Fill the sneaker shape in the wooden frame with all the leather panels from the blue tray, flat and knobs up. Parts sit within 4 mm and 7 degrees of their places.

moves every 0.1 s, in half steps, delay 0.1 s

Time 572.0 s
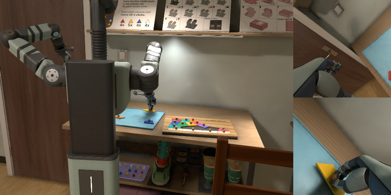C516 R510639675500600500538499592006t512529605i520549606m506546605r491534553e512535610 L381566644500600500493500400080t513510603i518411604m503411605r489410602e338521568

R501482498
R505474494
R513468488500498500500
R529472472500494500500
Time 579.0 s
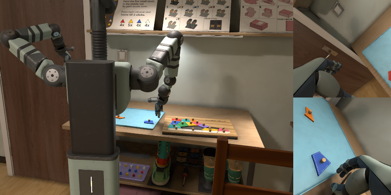C516 R519635628500600500487500599023t512522604i520557605m506557605r491534555e538519592 L381566644500600500493500400080t513510603i518411604m503411605r489410602e338521568

R445512519
R470512511
R489508504
hold
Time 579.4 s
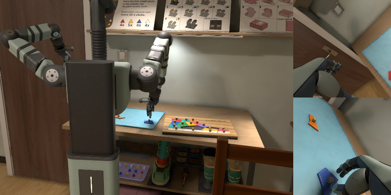C516 R508638633500600500487500599023t512522604i520557605m506557605r491534555e525521600 L381566643500600500493500400080t513510603i518411604m503411605r489410602e338521568

R501500498
hold
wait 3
R504500499
hold
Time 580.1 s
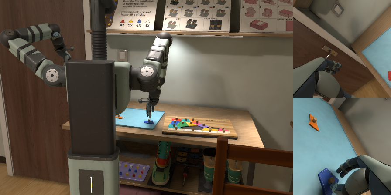C516 R508638633500600500487500599023t512522604i520557605m506557605r491534555e525521600 L381566643500600500493500400080t513510603i518411604m503411605r489410602e338521568

hold
hold
R501508498
R500516500
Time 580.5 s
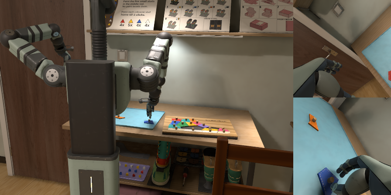C516 R509638633500600500487500599023t512522604i520557605m506557605r491534555e525522600 L381566643500600500493500400080t513510603i518411604m503411605r489410602e338521568

R501522502
R500524500
R499522498
R499514498
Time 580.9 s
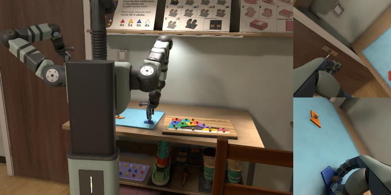C516 R508643633500600500487500599023t512522604i520557605m506557605r491534555e525526603 L381566644500600500493500400080t513510603i518411604m503411605r489410602e338521568

R501506498
R501502498
hold
Rt500501501i500498500m500498500
Rt500504501i500495500m500494500
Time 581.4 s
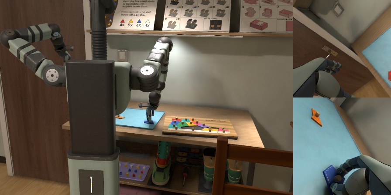C516 R508645633500600500487500599023t512522604i520557605m506557605r491534555e526528604 L381566643500600500493500400080t513510603i518411604m503411605r489410602e338521568

Rt500505500
Rt500506500i500495500m500494500
Rt500506500i500495500m500494500
Rt500505500i500495500m500494500
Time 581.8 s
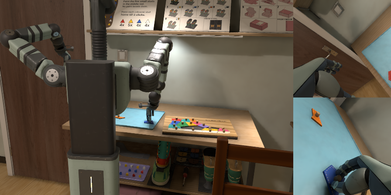C516 R508645633500600500487500599013t512526605i520552605m506551606r491534555e526528604 L381566643500600500493500400080t513510603i518411604m503411605r489410602e338521568

Rt500506500i500494500m500494500
Rt500503499i500498500m500498499
R501498498t501504498i500499499r500500499
R501494498
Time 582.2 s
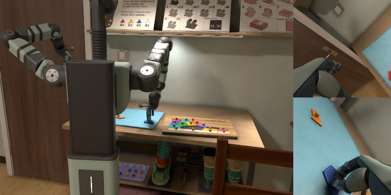C516 R508645633500600500487500599007t512528605i520548606m506547606r491534555e526528604 L381566643500600500493500400080t513510603i518411604m503411605r489410602e338521568

R501486498r500501498
R501476498t500504499
R501470498
R499480498
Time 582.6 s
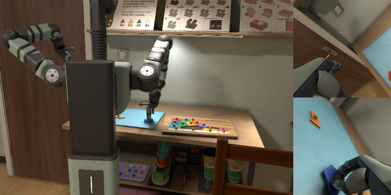C516 R509641633500600500487500599007t513529604i520549605m506547606r491534554e525525602 L381566643500600500493500400080t513510603i518411604m503411605r489410602e338521568

R499492498
hold
hold
R502492499
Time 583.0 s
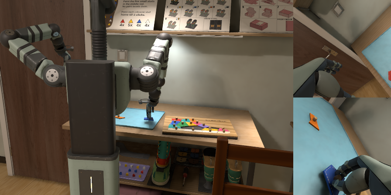C516 R508639633500600500487500599007t513529605i520549605m506548606r491535553e525523601 L381566643500600500493500400080t513510603i518411604m503411605r489410602e338521568

R502482499
R505474496
R512468492500498500500
R531472484
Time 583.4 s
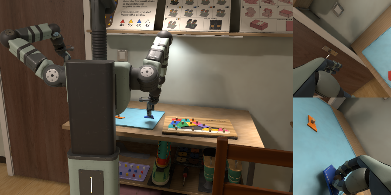C516 R509635633500600500486500599007t513529605i520549605m506548606r491535553e525520599 L381566643500600500493500400080t513510603i518411604m503411605r489410602e338521568

R549484477500498500500
R567492467501496502500
R584496460501494502500
R595500454502494501500
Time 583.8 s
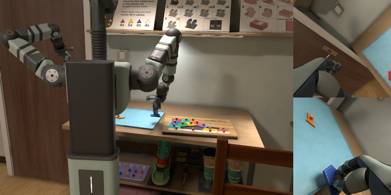C516 R521632627500600500484500599007t513529605i520549605m506548606r491535553e536517591 L381566644500600500493500400080t513510603i518411604m503411605r489410602e338521568

R598500451502496501500
R597500447502496501500
R594500446502494501500
R592500447500494500500
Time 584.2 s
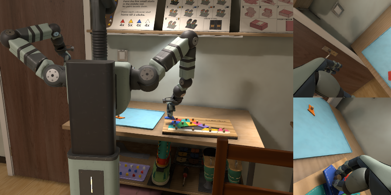C516 R540632617499600502481498598007t513529605i520549605m506548606r491535553e553519575 L382566643500600500493500400080t513510603i518411604m503411605r489410602e338521568

R589502448500496500500
R576510454502496499500
R561518460
R540526473500498500500
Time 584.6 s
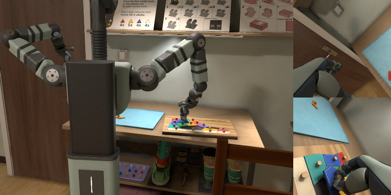C516 R560634605499600503477497597007t513529605i520549605m506548606r491535553e560521565 L382566643500600500493500400080t513510603i518411604m503411605r489410602e338521568

R523528485
R508522493
R501512498
R498504499
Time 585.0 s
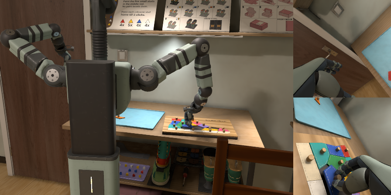C516 R565639602498600502476497597007t513529605i520549605m506548606r491535553e565527563 L382566643500600500493500400080t513510603i518411604m503411605r489410602e338521568

hold
hold
R499500498
hold
R498502499
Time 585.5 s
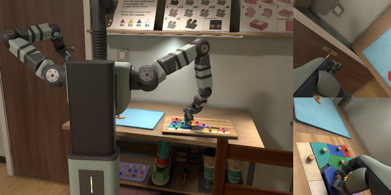C516 R565640602499600502476497597007t513529605i520549605m506548606r491535553e565528563 L382566643500600500493500400080t513510603i518411604m503411605r489410602e338521568

R498506501
R498508499
R498508499
R498506499500498500500
